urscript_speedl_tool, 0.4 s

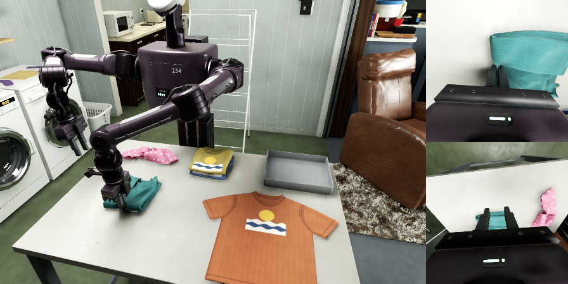R -510 551 890, 17 98 -4, 25 0 97, 32. L -337 696 741, 1 100 7, 24 -7 97, 4. Base. Camera 1513, -1 51 86, 100 1 0

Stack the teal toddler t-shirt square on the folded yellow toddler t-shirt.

speedl(in_tool([0.000, 0.000, 0.000, 0.00, 0.00, 0.00]), a=5) # right
rq_move(181) # right
speedl(in_tool([0.001, 0.003, -0.016, 0.00, 0.00, 0.00]), a=5) # left
rq_move(244) # left
set_base([0.000, 0.000, 0.000])
